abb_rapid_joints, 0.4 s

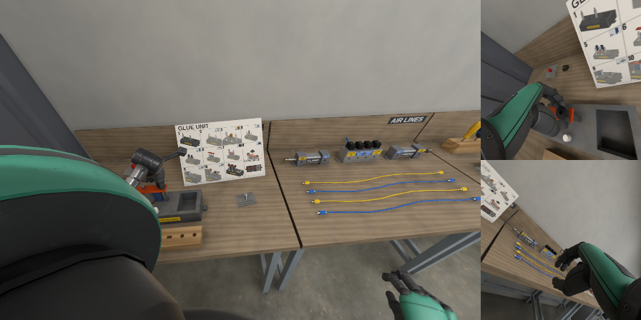R joints 20 74 -79 131 -66 -54 109, 366 -169 184, 70 11 -71, 65 31 69, 19, tips 15 30 124, 24 64 125, 6 64 125, -10 40 66, -22 39 59. L joints -24 27 35 119 6 -87 54, 278 561 164, -1 1 -100, -30 -96 0, 21, tips 16 -29 124, 23 -65 125, 6 -67 125, -10 -40 62, -21 -40 56. Torso joints 418. Base. Head 34 40. Camera 74 47 667, 63 44 -64, 56 -83 0
T_ROB_R: MoveAbsJ [19.7,73.9,-79.3,131.1,-65.6,-54.2,108.7], vmax, fine, tool0;
T_ROB_R: g_MoveTo 19.4;
T_ROB_R: Set_thumb [15.0,29.6,124.2];
T_ROB_R: Set_index [23.9,63.8,124.9];
T_ROB_R: Set_middle [6.5,64.1,125.3];
T_ROB_R: Set_ring [-9.8,40.1,66.2];
T_ROB_R: Set_little [-21.5,39.4,59.2];
T_ROB_L: MoveAbsJ [-24.4,26.8,35.4,118.8,5.8,-86.6,54.4], vmax, fine, tool0;
T_ROB_L: g_MoveTo 21.4;
T_ROB_L: Set_thumb [15.7,-29.4,123.8];
T_ROB_L: Set_index [23.1,-65.1,125.0];
T_ROB_L: Set_middle [6.4,-66.6,125.1];
T_ROB_L: Set_ring [-9.9,-40.3,62.0];
T_ROB_L: Set_little [-21.0,-39.9,55.6];
Set_torso [417.8];
Set_base [0.0,0.0,0.0];
Set_head [34.4,39.6];

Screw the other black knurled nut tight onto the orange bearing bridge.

T_ROB_R: MoveAbsJ [19.8,73.9,-79.2,131.1,-65.4,-54.0,108.6], vmax, fine, tool0;
T_ROB_R: g_MoveTo 19.8;
T_ROB_R: Set_ring [-9.9,40.0,65.9];
T_ROB_R: Set_little [-21.5,38.9,59.2];
T_ROB_L: MoveAbsJ [-41.6,35.0,46.9,113.3,49.6,-59.6,2.7], vmax, fine, tool0;
T_ROB_L: g_MoveTo 5.8;
T_ROB_L: Set_thumb [16.0,-48.1,118.3];
T_ROB_L: Set_index [22.2,-57.1,122.9];
T_ROB_L: Set_middle [5.8,-56.4,121.9];
T_ROB_L: Set_ring [-9.9,-40.7,57.8];
T_ROB_L: Set_little [-21.0,-40.1,52.9];
Set_head [34.3,39.6];
